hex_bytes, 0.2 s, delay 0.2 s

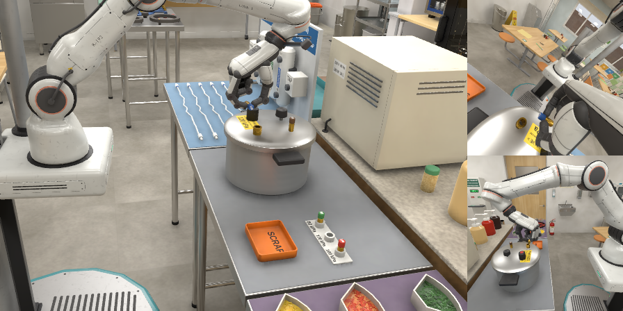R 66 497 1253, 2 100 -1, -94 1 -33, 2, tips 25 49 155, 26 81 157, 10 63 92, -14 60 82, -31 59 75. Base. Camera 735, 2 46 89, 100 -5 0

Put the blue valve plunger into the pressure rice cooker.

7F48058457FF81180FFFB800800800800800800800800800800800800800800800800800800
